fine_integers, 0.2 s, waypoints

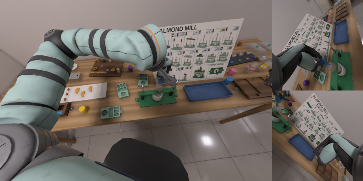R 442 -298 232, -2 -1 -100, 92 39 -2, 0, tips 18 37 68, 14 41 104, 5 37 62. L 436 12 182, 4 -1 -100, -92 39 -4, 14, tips 13 -28 104, 20 -54 105, 5 -54 105. Base. Head 17 46. Camera 171 23 469, 51 21 -84, 29 -96 -6
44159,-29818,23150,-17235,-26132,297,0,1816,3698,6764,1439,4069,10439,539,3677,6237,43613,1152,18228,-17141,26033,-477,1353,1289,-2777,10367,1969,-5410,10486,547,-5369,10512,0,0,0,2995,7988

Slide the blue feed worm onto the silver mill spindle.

44167,-29811,23150,-17239,-26136,301,0,1855,3758,6778,1392,4123,10445,523,3654,6197,43621,1129,16174,-17137,26023,-481,0,1489,-4277,9867,1870,-4698,10291,537,-4844,10344,4,16,-3,2993,7985
